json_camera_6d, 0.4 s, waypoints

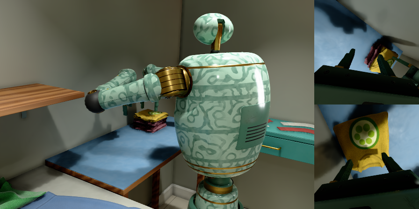R -46 19 1692, -4 97 26, 85 17 -49, 83. L -156 23 1545, -5 76 65, 26 -62 74, 65. Base. Camera 566, 4 -97 -25
{"right": {"position": [-0.046, 0.019, 1.692], "rotation": [0.520, -0.201, 0.830, 0.853, 0.166, -0.494], "gripper": 0.083}, "left": {"position": [-0.156, 0.023, 1.545], "rotation": [-0.965, -0.204, 0.163, 0.256, -0.623, 0.739], "gripper": 0.065}, "base": [0.000, 0.000, 0.000]}

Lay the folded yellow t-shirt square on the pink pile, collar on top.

{"right": {"position": [-0.067, 0.032, 1.663], "rotation": [0.520, -0.196, 0.831, 0.853, 0.166, -0.494], "gripper": 0.086}, "left": {"position": [-0.158, 0.021, 1.522], "rotation": [-0.982, -0.166, 0.092, 0.170, -0.560, 0.811], "gripper": 0.070}, "base": [0.000, 0.000, 0.000]}
